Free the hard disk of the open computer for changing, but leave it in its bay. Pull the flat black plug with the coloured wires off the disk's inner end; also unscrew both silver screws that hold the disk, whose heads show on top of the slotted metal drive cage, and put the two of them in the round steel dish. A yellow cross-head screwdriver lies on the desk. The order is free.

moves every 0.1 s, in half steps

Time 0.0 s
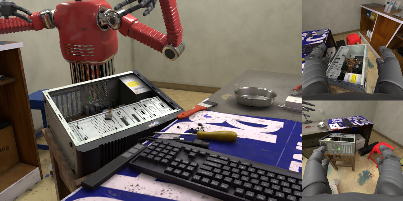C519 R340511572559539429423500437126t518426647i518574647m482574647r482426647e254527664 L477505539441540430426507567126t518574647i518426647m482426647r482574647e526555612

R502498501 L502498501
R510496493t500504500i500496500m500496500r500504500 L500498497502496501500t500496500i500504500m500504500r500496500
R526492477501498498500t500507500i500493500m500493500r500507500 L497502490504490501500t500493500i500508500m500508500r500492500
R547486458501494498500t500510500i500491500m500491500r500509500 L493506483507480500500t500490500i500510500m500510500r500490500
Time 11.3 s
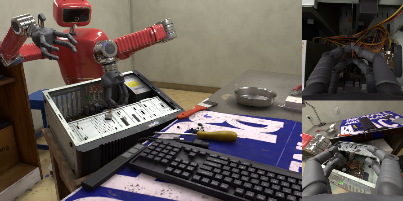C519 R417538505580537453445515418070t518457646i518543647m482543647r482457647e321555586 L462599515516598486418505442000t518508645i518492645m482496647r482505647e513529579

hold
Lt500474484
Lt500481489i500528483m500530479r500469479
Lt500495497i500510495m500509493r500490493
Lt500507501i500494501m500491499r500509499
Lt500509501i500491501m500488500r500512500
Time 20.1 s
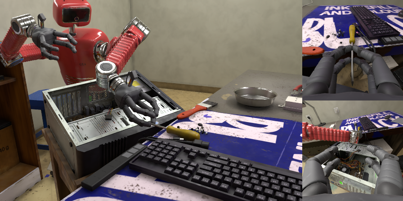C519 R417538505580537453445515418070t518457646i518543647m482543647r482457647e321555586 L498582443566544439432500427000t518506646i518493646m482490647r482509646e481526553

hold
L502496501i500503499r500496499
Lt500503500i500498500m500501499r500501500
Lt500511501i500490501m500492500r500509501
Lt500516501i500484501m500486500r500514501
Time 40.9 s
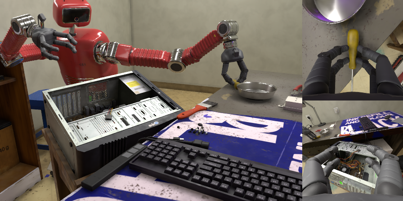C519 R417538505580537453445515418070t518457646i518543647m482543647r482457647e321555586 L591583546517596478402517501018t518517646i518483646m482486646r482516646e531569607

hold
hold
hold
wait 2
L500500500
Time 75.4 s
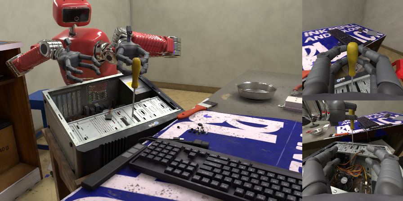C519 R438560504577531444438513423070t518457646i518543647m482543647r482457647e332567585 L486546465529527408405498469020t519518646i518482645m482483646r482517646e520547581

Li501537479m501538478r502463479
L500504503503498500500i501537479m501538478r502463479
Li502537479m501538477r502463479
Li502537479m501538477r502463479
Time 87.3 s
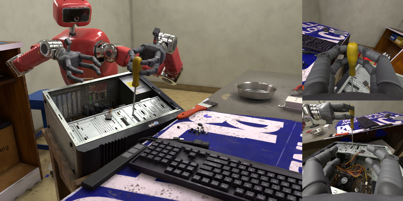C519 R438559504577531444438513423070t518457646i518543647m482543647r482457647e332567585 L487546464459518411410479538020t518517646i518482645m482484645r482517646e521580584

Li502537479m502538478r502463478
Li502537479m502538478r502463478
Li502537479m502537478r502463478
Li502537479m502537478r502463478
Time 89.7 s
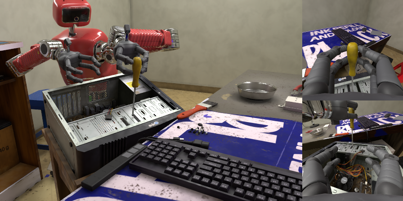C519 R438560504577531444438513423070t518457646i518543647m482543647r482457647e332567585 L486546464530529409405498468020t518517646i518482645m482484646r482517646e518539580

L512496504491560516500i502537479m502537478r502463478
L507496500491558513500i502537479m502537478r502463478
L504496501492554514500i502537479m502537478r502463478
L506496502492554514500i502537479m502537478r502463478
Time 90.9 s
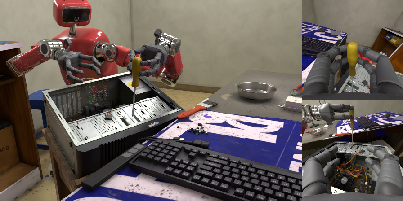C519 R438560504577531444438513423070t518457646i518543647m482543647r482457647e332567585 L487546464453517413412479543020t518517646i518482645m482484646r482517646e520581583

Li502537479m502537478r502463478
Li502537479m502537478r502463478
L500500503i502537479m502537478r502463478
L500504503501498498500i502537479m502537478r502463478
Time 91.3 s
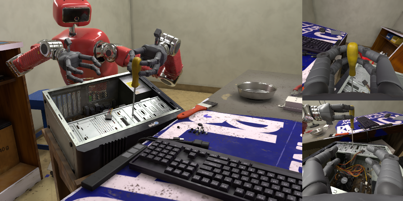C519 R438560504577531444438513423070t518457646i518543647m482543647r482457647e332567585 L487546464453517413412479543020t518517646i518482645m482484646r482517646e520582584

L499506504501494498500t499473486i502537479m502537478r502463478
L499504504501486496500i502537479m502537478r502463478
L497504505504470491500i502537479m502537478r502463478e516480519
L492504504509456487500i502537479m502537478r502463478
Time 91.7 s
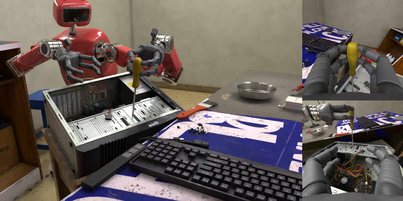C519 R438560504577531444438513423070t518457646i518543647m482543647r482457647e332567585 L487546465468520407406482529020t518517646i518482645m482484646r482517646e521581586

L488504503509448484500i502537479m502537478r502463478
L492506501508444486500i502537479m502537478r502463478
L492506501509442484500i502537479m502537478r502463478
L494504501509442484500i502537479m502537478r502463478
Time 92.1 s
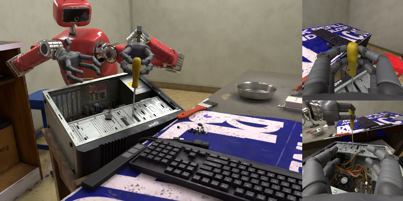C519 R438560504577531444438513423070t518457646i518543647m482543647r482457647e332567585 L486546465507526404401492490020t518517646i518482645m482484646r482517646e523567585

L494504501509442484500i502537479m502537478r502463478e474328474
L494504501507448487500i502537479m502537478r502463478
L491504499505462489500i502537479m502537478r502463478
L497504500505476493500i502537479m502537478r502463478
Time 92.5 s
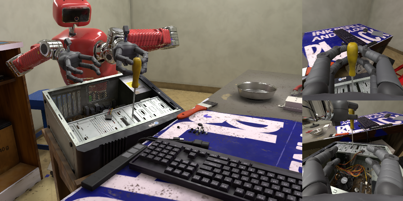C519 R438560504577531444438513423070t518457646i518543647m482543647r482457647e332567585 L486546465537527411408500462020t518517646i518482645m482484645r482517646e517537580

Li502537479m502537478r502463478
Li502537479m502537478r502463478
Li502537479m502537478r502463478
Li502537479m502537478r502463478
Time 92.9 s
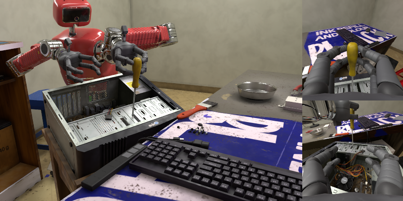C519 R438560504577531444438513423070t518457646i518543647m482543647r482457647e332567585 L486546465542528413410502457020t518517646i518482645m482484646r482517646e514533578

Li502537479m502537478r502463478
L502498501i502537479m502537478r502463478
L504492501500506503500i502537479m502537478r502463478
L507492500497526508500i502537479m502537478r502463478
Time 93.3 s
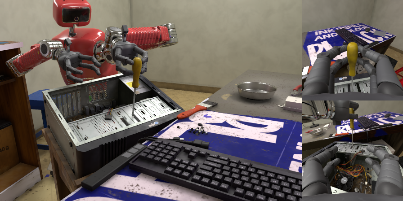C519 R438560504577531444438513423070t518457646i518543647m482543647r482457647e332567585 L486546464538528412408501460020t518517646i518482645m482483646r482517646e515534579

L510492503493546513500i502537479m502537478r502463478
L509496504492556514500i502537479m502537478r502463478
L506496502492558514500i502537479m502537478r502463478
L507496500492556514500i502537479m502537478r502463478e505628513
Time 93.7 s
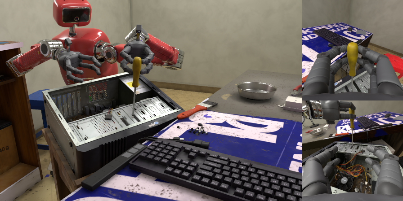C519 R438560504577531444438513423070t518457646i518543647m482543647r482457647e332567585 L487546464499526403401489498020t518517646i518482645m482483646r482517646e523563585

L507498500492552514500i502537479m502537478r502463478
L509498501493550513500i502537479m502537478r502463478e494560505
L510496500492550514500i502537479m502537478r502463478e486554492
L507496500491548513500i502537479m502537478r502463478e481540482
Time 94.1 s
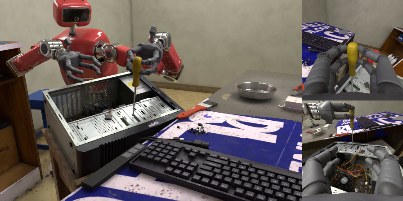C519 R438559504577531444438513423070t518457646i518543647m482543647r482457647e332567585 L488545464463520409408480533020t518517646i518482645m482483646r482517646e522577586

L502498501494534508500i502537479m502537478r502463478
L500498503i502537479m501537478r501463478
Li501537479m501537478r501463478
L499500502500500500500i501537479m501537478r501463478
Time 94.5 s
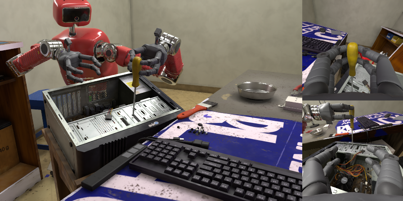C519 R438560504577531444438513423070t518457646i518543647m482543647r482457647e332567585 L487546464454517413412479543020t518517646i518482645m482483646r482517646e520580584

Li501537479m501537478r501463478
Li501537479m501537478r501463478
Li501537479m501537478r501463478
L500500503i501537479m501537478r501463478
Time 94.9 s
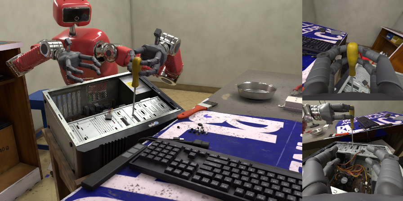C519 R438560504577531444438513423070t518457646i518543647m482543647r482457647e332567585 L487546464453517413412479543020t518517646i518482645m482483646r482517646e520580584

L500504503i501537479m501537478r501463478
L500506503501496498500i501537479m501537478r501463478
L498504503502490497500i501537479m501537478r501463478
L497504505503474492500i501537479m501537478r501463478e513488517
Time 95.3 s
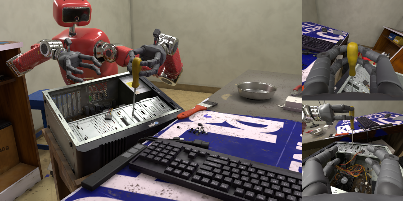C519 R438559504577531444438513423070t518457646i518543647m482543647r482457647e332567585 L487546464458518411410480538020t518517646i518482645m482484646r482517646e520581585

L495506504505460489500i501537479m501537478r501463478
L490504503508452486500i501537479m501537478r501463478
L490506500509446484500i501537479m501537478r501463478
L490506500509442484500i501537479m501537478r501463478
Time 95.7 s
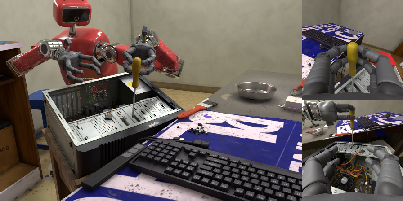C519 R438560504577531444438513423070t518457646i518543647m482543647r482457647e332567585 L487546464493524403401488504020t518517646i518482645m482484645r482517646e523573586

L493504503509438484500i501537479m501537478r501463478
L496504502509440484500i501537479m501537478r501463478e482340477
L494504501508444486500i501537479m501537478r501463478
L491502499505458489500i501537479m501537478r501463478e454386465
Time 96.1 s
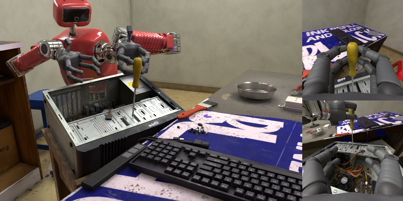C519 R438560504577531444438513423070t518457646i518543647m482543647r482457647e332568585 L486546464534527410406499465020t518517646i518482645m482484645r482517645e520544582

L496500499506472492500i501537479m501537478r501463478e460432469
L500496500i501537479m501537478r501463478
L500492500500500500500i501537479m501537478r501463478
L506492502498524506500i501537479m501537478r501463478
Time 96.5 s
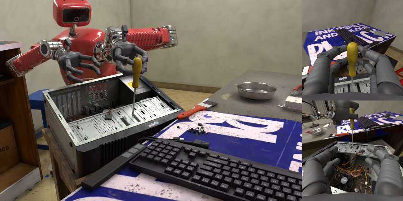C519 R438560504577531444438513423070t518457646i518543647m482543647r482457647e332567585 L486546464539528412409501459020t518517646i518482645m482483646r482517646e515536578

L510492503493546513500
L512496504493558517500
L506496502491558516500
L504496501491554513500
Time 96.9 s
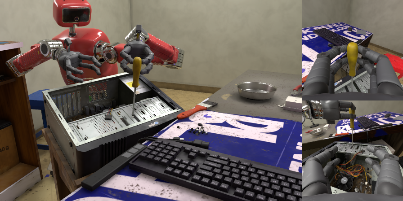C519 R438560504577531444438513423070t518457646i518543647m482543647r482457647e332567585 L487546464500526403401489497020t518517646i518482645m482483646r482517646e523562585

L509496501491554513500
L512498501492552514500
L510496500492552514500e487550493
L507496500493550513500e477546477
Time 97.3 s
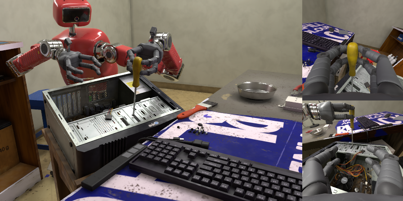C519 R438559504577531444438513423070t518457646i518543647m482543647r482457647e332567585 L488546464463519409408480534020t518517646i518482645m482483646r482517646e522577586

L502498501494532508500
hold
L498498503498502499500
hold
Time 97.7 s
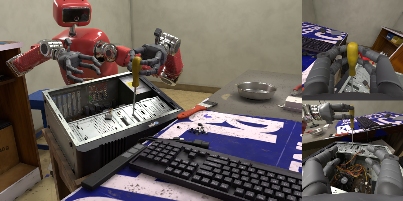C519 R438559504577531444438513423070t518457646i518543647m482543647r482457647e332567585 L487546464454517413412479543020t518517646i518482645m482483646r482517645e520581584

hold
hold
L499500504
L498504506
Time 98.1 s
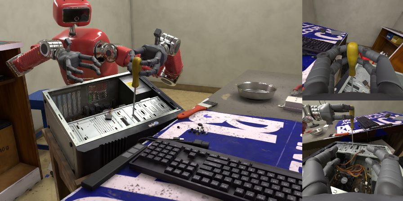C519 R438560504577531444438513423070t518457646i518543647m482543647r482457647e332567585 L487546464454517413412479543020t518517646i518482645m482483646r482517646e520581584

L497506505501496498500
L498504503502488497500
L498504503506472492500e514482518
L493504503508458489500
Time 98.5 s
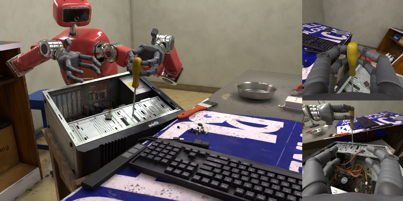C519 R438560504577531444438513423070t518457646i518543647m482543647r482457647e332567585 L487546465466520408406482530020t518517646i518482645m482484646r482517646e521580586

L489504505508450486500
L489506502509444484500
L489504502509440484500
L493504503509438484500
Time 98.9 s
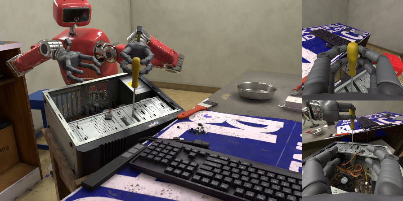C519 R438560504577531444438513423070t518457646i518543647m482543647r482457647e332567585 L486546465506526404401492492020t518518646i518482645m482483646r482517645e523567585

L496504502509438484500e477330476
L494504501508444486500
L490502497505462489500
L496500499505476493500
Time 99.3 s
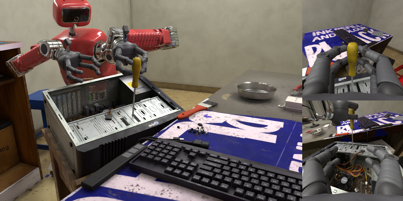C519 R438560504577531444438513423070t518457646i518543647m482543647r482457647e332568585 L486546464539527412408501460020t518517646i518482645m482483646r482517645e517538580

L502496501
L503492500502502501500
L507492500497528508500
L510492503495550514500
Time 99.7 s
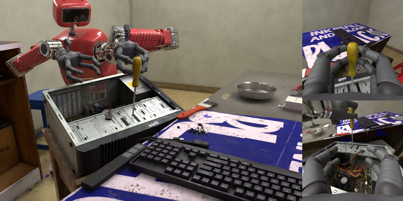C519 R438559504577531444438513423070t518457646i518543647m482543647r482457647e332567585 L487546464530528409405498468020t518517646i518482645m482483646r482517645e517538580

L511496505493560517500
L506496502491558516500
L504496501491554513500
L507496500491554513500
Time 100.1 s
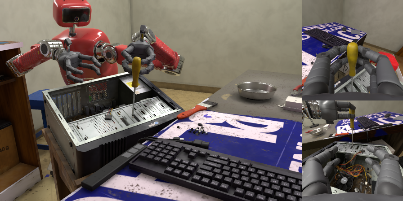C519 R438560504577531444438513423070t518457646i518543647m482543647r482457647e332567585 L487546464493526404401488504020t518517646i518482645m482483646r482517645e523570585

L509496501492552514500
L510498500492552514500e484552491
L507496500492546511500e481538482
L502498501494528508500
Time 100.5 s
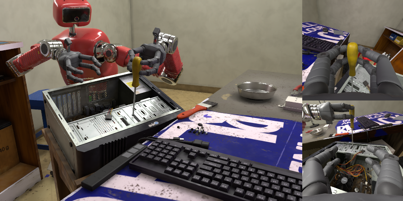C519 R438560504577531444438513423070t518457646i518543647m482543647r482457647e332567585 L487545464455517412411479541020t518517646i518482645m482483646r482517645e520580584

hold
L498498503
hold
hold
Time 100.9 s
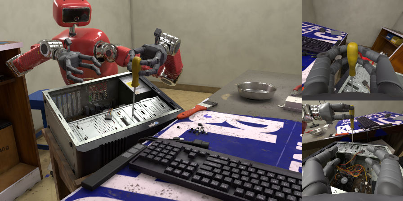C519 R438560504577531444438513423070t518457646i518543647m482543647r482457647e332567585 L487546464453517413412479543020t518517646i518482645m482483646r482517645e520581584

hold
L500500503
L500504503
L500506503501496498500
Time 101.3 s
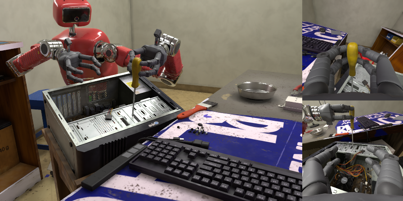C519 R438560504577531444438513423070t518457646i518543647m482543647r482457647e332567585 L487546464454516413412479543020t518517646i518482645m482483646r482517645e520582584

L499504504501488496500
L497504505504472491500e514482518
L493506503508458489500
L490504503510450485500
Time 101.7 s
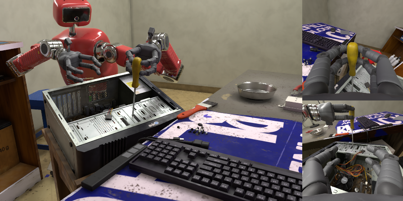C519 R438559504577531444438513423070t518457646i518543647m482543647r482457647e332567585 L487546465475521406404484522020t518517646i518482645m482483646r482517646e522578586

L492506501509446484500
L492506501509442484500
L492504501509440484500
L494504501509440484500e479338475
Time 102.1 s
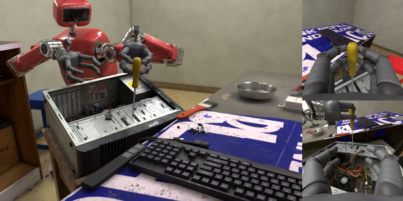C519 R438560504577531444438513423070t518457646i518543647m482543647r482457647e332567585 L487546464516527405402494482020t518517646i518482645m482484645r482517646e523560585

L494504501508444486500
L491502499505458489500
L493500500504474491500
L500496500502488497500
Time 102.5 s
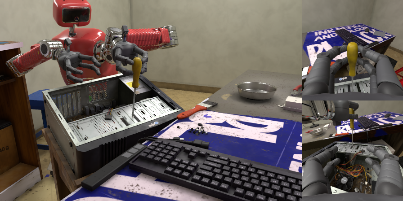C519 R438560504577531444438513423070t518457646i518543647m482543647r482457647e332567585 L486546464541527413409502458020t518517646i518482645m482484645r482517645e515536579

L503492500502500501500
L507492500498526506500
L512492504495548514500
L513496507493560517500
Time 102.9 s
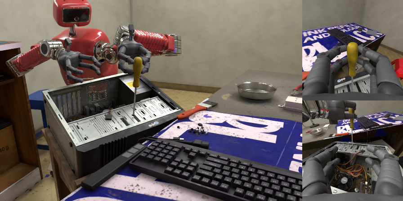C519 R438559504577531444438513423070t518457646i518543647m482543647r482457647e332567585 L487546464520528406403495478020t518517646i518482645m482483646r482517645e521546582

L506496502491560516500
L504496501491554513500
L507496500492552514500
L509496501492552514500e490568500
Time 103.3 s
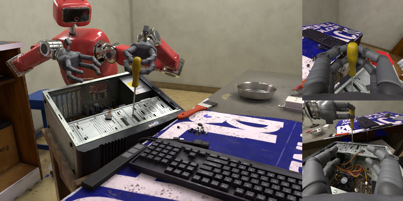C519 R438559504577531444438513423070t518457646i518543647m482543647r482457647e332567585 L487545464480524405403484517020t518517646i518482645m482483646r482517645e523572586

L510496500492552514500e482558487
L506498499491548513500e478548479
L502496501493530507500
hold
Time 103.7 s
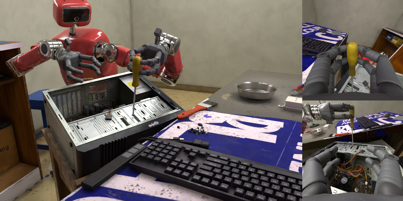C519 R438560504577531444438513423070t518457646i518543647m482543647r482457647e332567585 L487545464454516413412479543020t518517646i518482645m482483646r482517645e520581583

hold
hold
hold
L499502504
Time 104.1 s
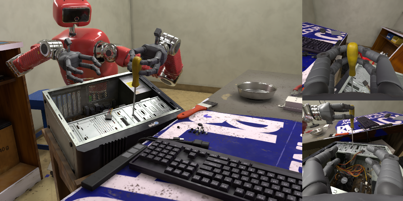C519 R438560504577531444438513423070t518457646i518543647m482543647r482457647e332567585 L487546464454517413412479543020t518517646i518482645m482483646r482517645e520581583

L498504506
L497506505501496498500
L498504503502488497500
L498504503506472492500e516480519
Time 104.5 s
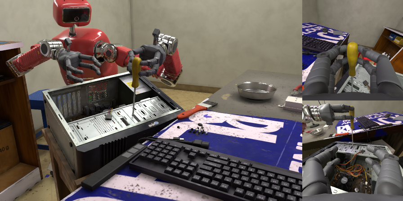C519 R438559504577531444438513423070t518457646i518543647m482543647r482457647e332567585 L487546465459518410409480537020t518517646i518482645m482483646r482517645e520582584

L493504503508458489500
L488504503508450486500
L490506503508446486500
L492504501509442484500
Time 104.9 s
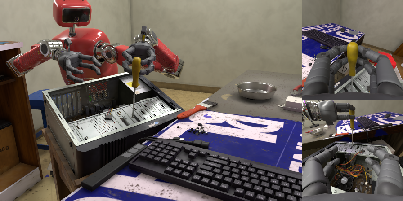C519 R438560504577531444438513423070t518457646i518543647m482543647r482457647e332568585 L487546465494524403401489503020t518517646i518482645m482483646r482517645e523574586

L492504501510440485500
L494504501509442484500e479328478
L494504501508446486500
L492504501505460489500
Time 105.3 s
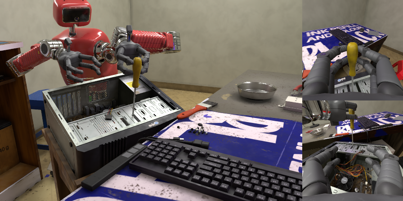C519 R438559504577531444438513423070t518457646i518543647m482543647r482457647e332567585 L486546465534527410406499465020t518517646i518482645m482483646r482517645e519543582

L494504501505472493500
hold
hold
hold
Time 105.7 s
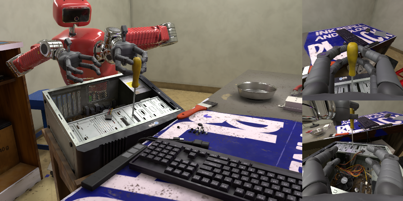C519 R438560504577531444438513423070t518457646i518543647m482543647r482457647e332567585 L486546465541528413410502457020t518517646i518482645m482483646r482517645e514533579

L502498501
L503492500502502501500
L507492500498522506500
L509492504495544511500
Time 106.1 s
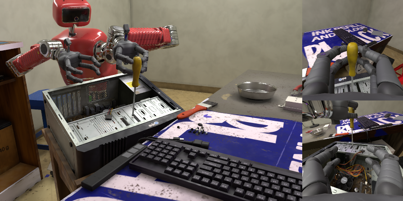C519 R438560504577531444438513423070t518457646i518543647m482543647r482457647e332567585 L487546464532528410406499466020t518517646i518482645m482483646r482517645e517536580

L509496504494556515500
L504496501491556516500
L506496499491554516500e506638512
L509498501492552514500
